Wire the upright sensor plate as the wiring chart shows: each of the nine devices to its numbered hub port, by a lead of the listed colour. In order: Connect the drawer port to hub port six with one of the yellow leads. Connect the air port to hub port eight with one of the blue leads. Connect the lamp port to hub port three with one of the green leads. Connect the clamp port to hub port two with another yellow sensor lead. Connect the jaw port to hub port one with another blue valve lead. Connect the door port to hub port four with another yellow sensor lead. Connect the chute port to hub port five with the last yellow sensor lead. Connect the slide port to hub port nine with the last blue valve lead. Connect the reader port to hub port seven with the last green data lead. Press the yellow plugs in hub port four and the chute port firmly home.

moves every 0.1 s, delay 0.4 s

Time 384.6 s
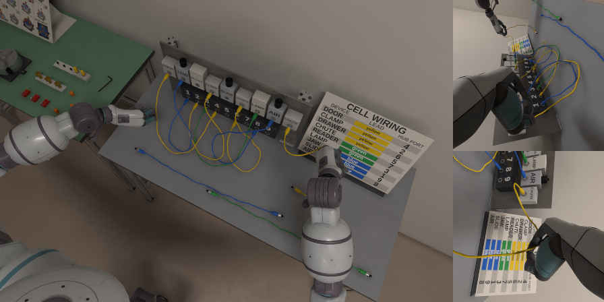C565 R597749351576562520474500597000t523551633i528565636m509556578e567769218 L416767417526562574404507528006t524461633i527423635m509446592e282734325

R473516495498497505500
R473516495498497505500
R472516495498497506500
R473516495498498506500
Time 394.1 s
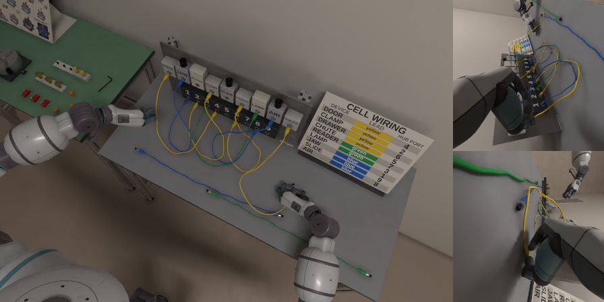C565 R567816351520561576405493531007t524538633i527577635m508554593e550793198 L415767417526562574404507528006t524461633i527423635m509446592e282734325

Ri500500501
Rt501501501i500499501
Rt501504501i500496501
Ri500495500
Rt501504500i501495500
Rt501503500i501494500
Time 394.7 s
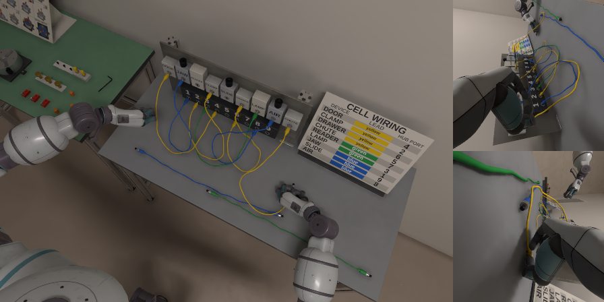C565 R567817351521561576405493531007t523539633i526577635m508555593e549794198 L415767417526562574404507528006t524461633i527423635m509446592e282734325

Rt501501499i501497499
Rt501506497i501493496m500500497
Rt502511494i502489493m500499496
R502503499t502512494i502487493
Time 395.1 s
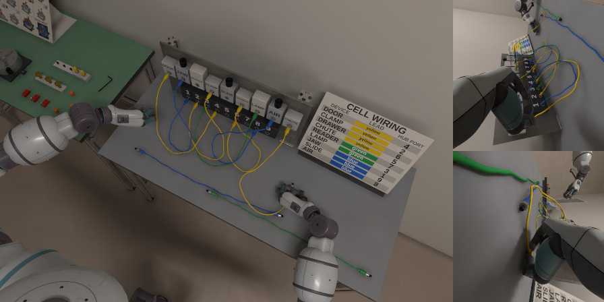C565 R567817351520561577405493531002t523542633i526575636m508555593e549794198 L415767417526561574404507528006t524461633i527423635m509446592e282734325

R501498498t502512494m500500496
R500492497m500500496
R499485496t501511495i502489495m500500496
R498481494t500507497i501493497m500500496
R497481493t500505498i501494498m500500496
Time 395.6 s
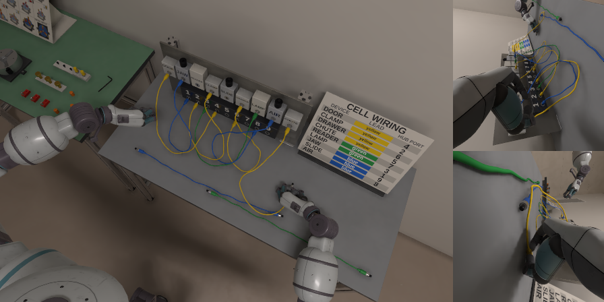C565 R567817351520561576405493531000t524543633i527573635m508554589e550793198 L415767417526562574404507528006t524461633i527423635m509446592e282734325

R497483494m500500496
R499490496m500500496
Rm500501497
R500500500
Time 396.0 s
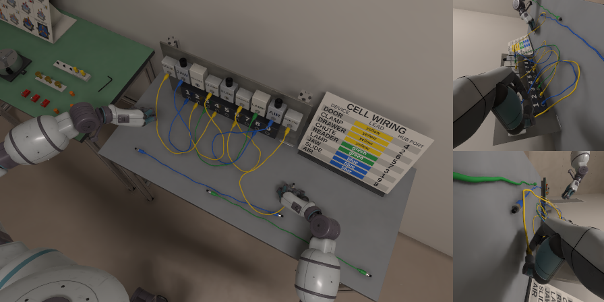C565 R567811348521561576405493531000t524543633i527573635m509554584e552791195 L415767417526562574404507528006t524461633i527423635m509446592e282734325

hold
hold
R497489498
R495476495
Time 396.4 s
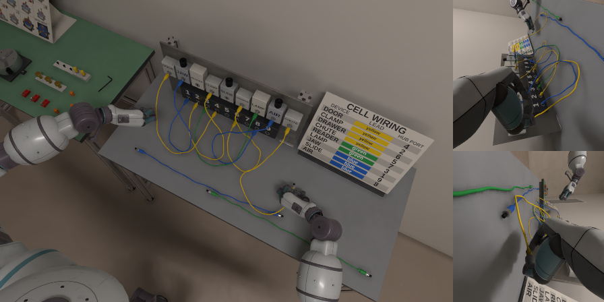C565 R566807347521561576405493531000t524543633i527573635m509554579e552790194 L415767417526562574404507528006t524461633i527423635m509446592e282734325

R493465493
R490460492500501500500
R486458493500501499500
R482459495500501499500
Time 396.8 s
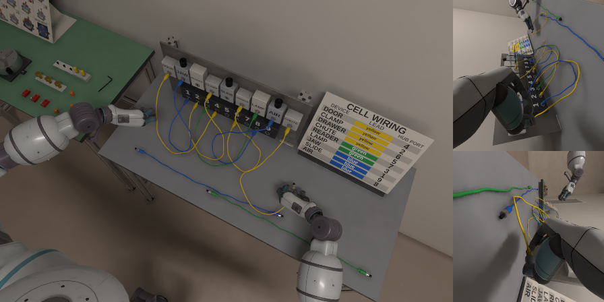C565 R565804347521561576405493531000t524543633i527573635m509555579e553790194 L415767417526562574404507528006t524461633i527423635m509446592e282734325

R476462500500501500500m500501500
R470466504500501500500
R464474508499502499500
R461480511
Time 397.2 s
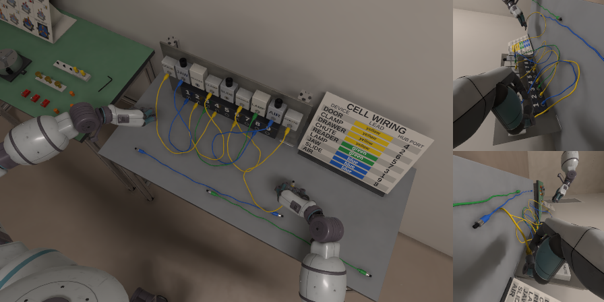C565 R560788343522561576406494533000t524543633i527573635m509555579e557785191 L415767417526562574404507528006t524461633i527423635m509446592e282734325

R458487514500501500500
R458491517500501500500
R457495518500502499500
R457496518500502499500
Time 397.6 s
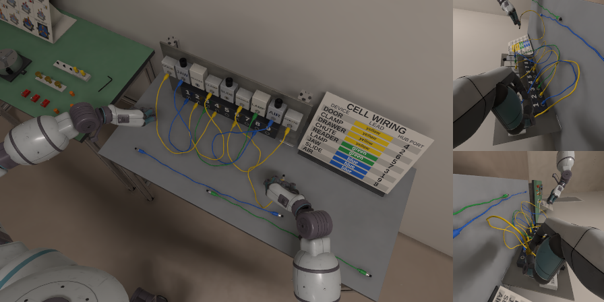C565 R545774346525562575407495535001t524543633i527573635m509556579e560782196 L415767417526562574404507528006t524461633i527423635m509446592e282734325

R457496517t501506497i501494497
R457496517500501499500t501507496i501492496e484513534
R457496517500502499500t501505497i501494497m500500499e481514536
R457496518500502499500t501506497e479513537
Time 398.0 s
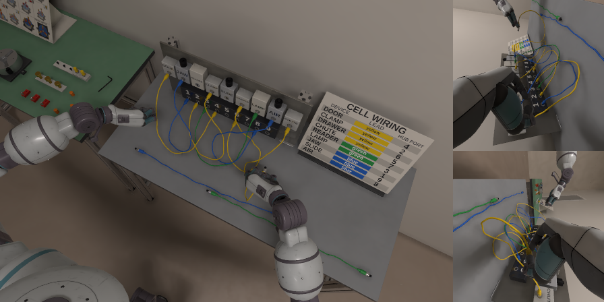C565 R530771353528561574408497538001t524543633i527573635m509556579e558785205 L415767417526562574404507528006t524461633i527423635m509446592e282734325

R458496519500502499500
R459497521499502499500t501505498
R461498525
R465500529500502500500t501507497i501493497
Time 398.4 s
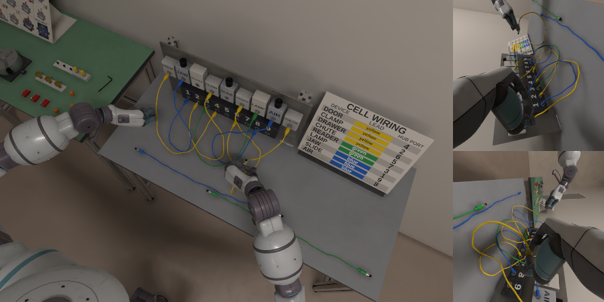C565 R512770360531561573408498540001t524543633i527573635m509556578e551790219 L415767417526562574404507528006t524461633i527423635m509446592e282734325

R471504535500502500500t501508496i501492496
R478505539500502499500t502510496i502491496e475501537
R487507542t502511495i502490495e478498534
R494509544500501499500t502512494i502488494e482496530
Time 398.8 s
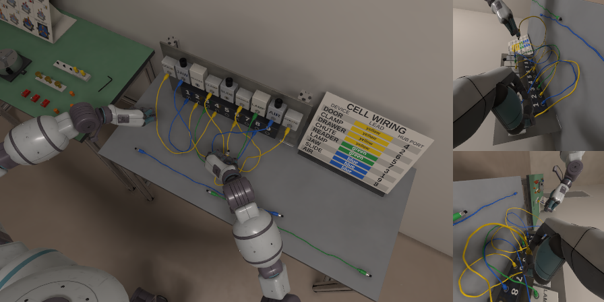C565 R493769371534562571410499543001t524543633i527573635m509556578e539794239 L415767417526562574404507528006t524461633i527423635m509446592e282734325

R501511545500501499500t502513494
R504511544500501499500t502514494i503487493
R508513543500501500500
R511513543
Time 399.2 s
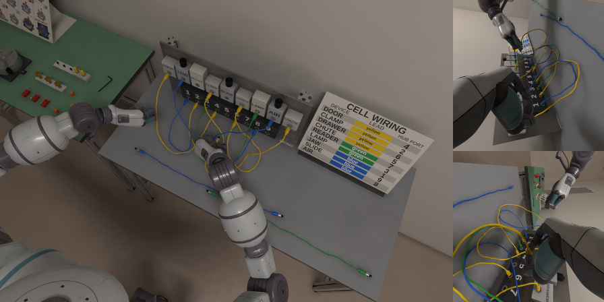C565 R487772389536562570411501545001t524543633i527573635m509556578e530793254 L415767417526562574404507528006t524461633i527423635m509446592e282734325

R513515542
R514518539501500500500
R510527531e501490511
R505534522e503493505
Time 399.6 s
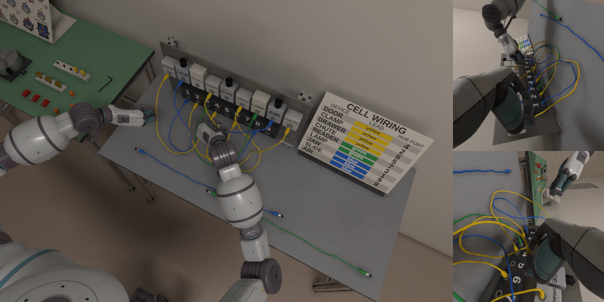C565 R490777407538562569412502547000t524544633i528573635m509556578e526789265 L415767417526562574404507528006t524461633i527423635m509446592e282734325

R503534514
R501531508
R501526504
R502518502t501510495i500489495
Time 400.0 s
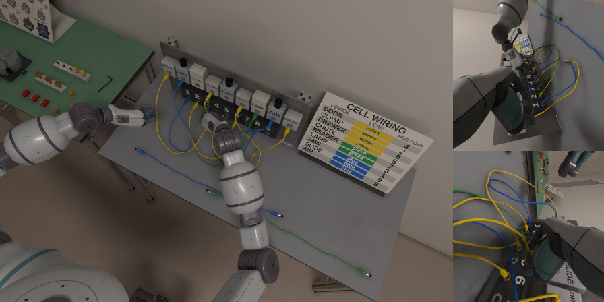C565 R493787421538562569412502547000t524544633i528573635m509556578e525784271 L415767417526562574404507528006t524461633i527423635m509446592e282734325

R501509501t501506497i500493497
hold
hold
hold
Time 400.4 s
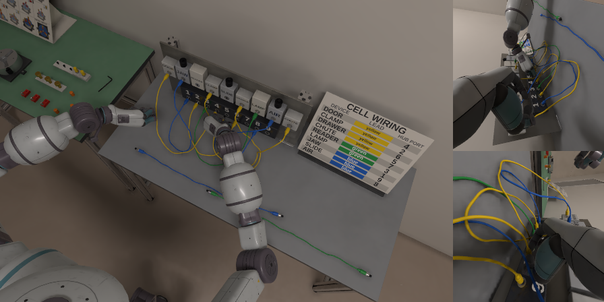C565 R493798424538562569412501547001t524544633i528573636m509556578e523787270 L415767417526562574404507528006t524461633i527423635m509446592e282734325

R502501502
R503501504
R503500505
R502499504
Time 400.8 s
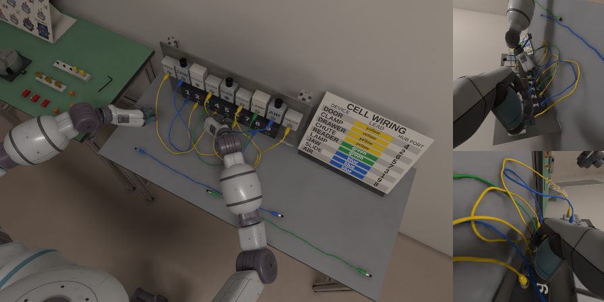C565 R493799424538561569412501547001t524543633i527573636m509556578e522787270 L415767417526562574404507528006t524461633i527423635m509446592e282734325

R502500504
R502500503
R502500503
R502500503
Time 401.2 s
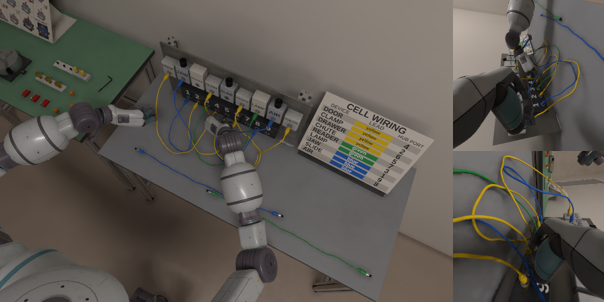C565 R494799425537562569412501547001t524543633i527573636m509556578e522786270 L415767417526562574404507528006t524461633i527423635m509446592e282734325

hold
R500501502
hold
Rt501507497i501492496
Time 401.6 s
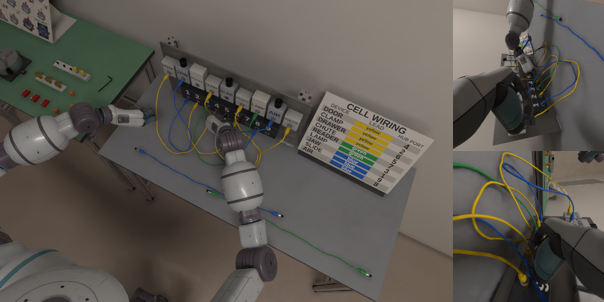C565 R495799427537561569412501547001t524543633i527573636m509556578e522785272 L415767417526562574404507528006t524461633i527423635m509446592e282734325

Rt501509497i501491496
Rt501510496i502490495
R501501501t501513494i502487494m500500501
R501501501501500501500t502516492i503485492
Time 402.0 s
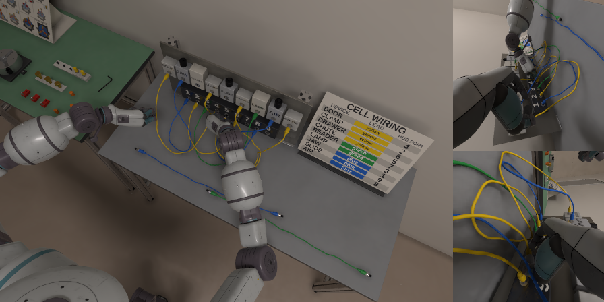C565 R495799427537561569412501547001t524543633i527573636m509556578e522785272 L415767417526562574404507528006t524461633i527423635m509446592e282734325

R502501502501500502500t502517492i503484491
R502501502502500503500
R502501502502500503500
R502501503
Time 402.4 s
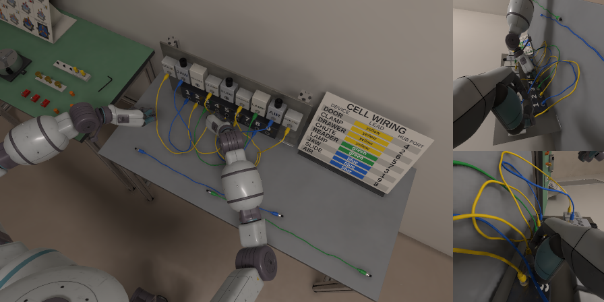C565 R495799427537561570411501546001t524543633i527572636m509556579e522785272 L415767417526562574404507528006t524461633i527423635m509446592e282734325

R503501503
R503501504
hold
R503502504
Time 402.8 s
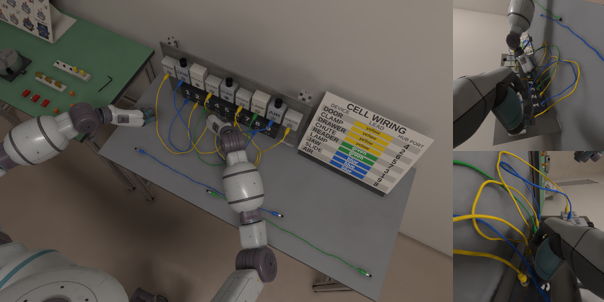C565 R495799427535561571412497546001t524543633i527573636m509556579e522786271 L415767417526561574404507528006t524461633i527423635m509446592e282734325

R503502504
hold
hold
R503502505
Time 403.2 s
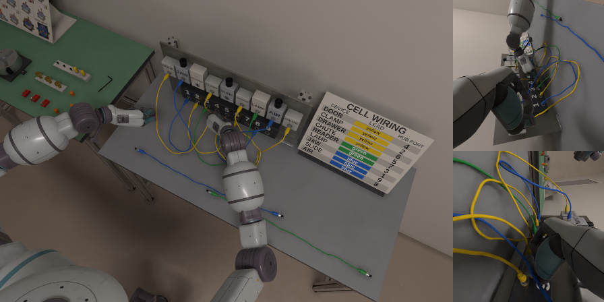C565 R496799428535561571412497546001t524543633i527573636m509556579e522786271 L415767416526561574404507528006t524461633i527423635m509446592e282734325

R504502506
R505502507500500499500
R505502508
R506502508
R506503509
R505503508
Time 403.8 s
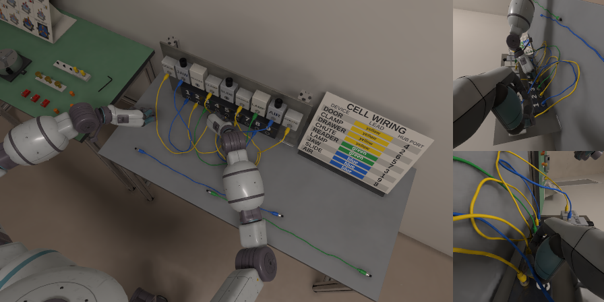C565 R496799428535561571411497546001t525543633i527572635m509556579e522785272 L415766416526561574404507528006t524461633i527423635m509446592e282734325

R505503507
hold
hold
R502502502
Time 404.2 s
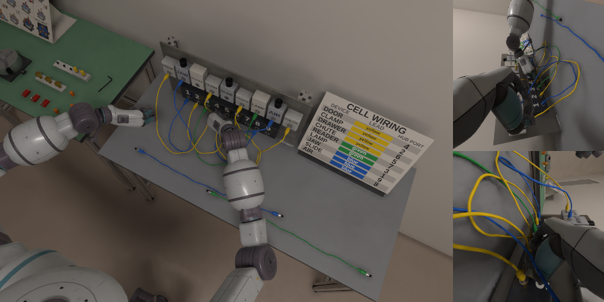C565 R496799429535561571411498546001t525543633i527572635m509556579e522784273 L415766416526561574404507528006t524461633i527423635m509446592e282734325

R500501498
R499501497
hold
hold
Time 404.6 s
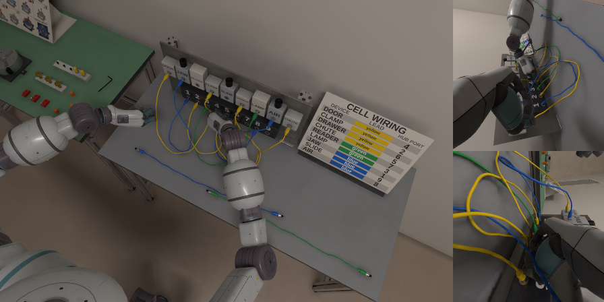C565 R496799429535561571411498546001t525543633i527572635m509556579e522784273 L415766416526561574404507528006t524461633i527423635m509446592e282734325

hold
R500500499i503483491
R499498499t502512493i502488493m500499503 L500501499500499500500
R497490493t501503497i501497497m500500507 L498506496500495500500
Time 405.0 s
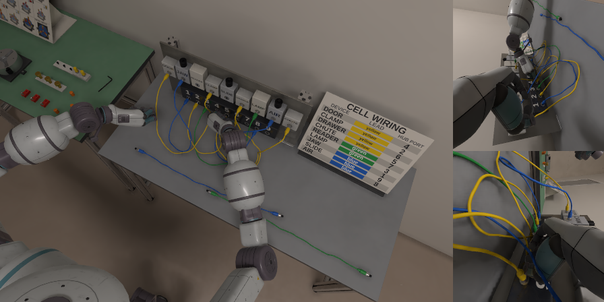C565 R496799429535561571411497546000t524544634i527573636m509556579e522785272 L415767417526562574404507528006t524461633i527423635m509446592e282734325

R494480485t501496499i500504499m500499512 L496510492500490500500
R491470476t500495500i499505500m500499510 L495512490500487500500
R492465471i499506501m500498505 L495512489500486500500
R490464468500504500500m500500503 L495513490500485500500
R489467464500508500500 L496512492501485500500
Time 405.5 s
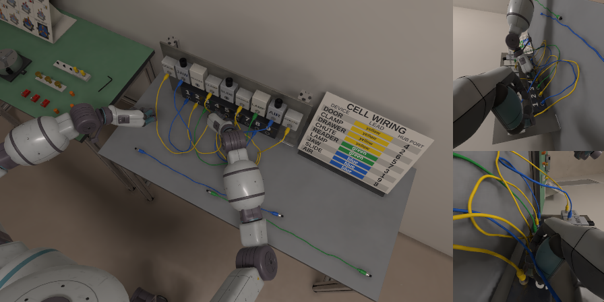C565 R496796427535561571411497546000t524545632i527572635m509555584e523785271 L415769416522562575403507523006t524461633i527423635m509446592e281734324

R487473459500513500500 L496512493501485500500
R490477455500516500500 L495512492500486501500
R499487452500518500500e486525480 L495511492500486501500
R510496452501519500500 L496511492501485500500
